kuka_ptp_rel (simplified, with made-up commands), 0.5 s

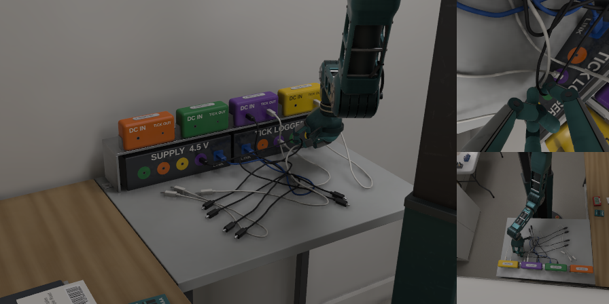R joints 51 11 78 0 -89 -30, 392 -315 870, 60 -23 -77, 72 -27 64, 24, tips 0 29 105, 16 9 154, 11 -7 135. Torso joints 826. Base. Camera -411 1004 1563, 57 -70 -43, -77 -63 0

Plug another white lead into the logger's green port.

PTP_REL {A1 2.23, A2 -8.22, A3 11.21, A4 0.35, A5 -2.95, A6 -1.75}
GRIP(12.1)
SET_thumb({thumb_x 0.0, thumb_y 0.2, thumb_z 1.2})
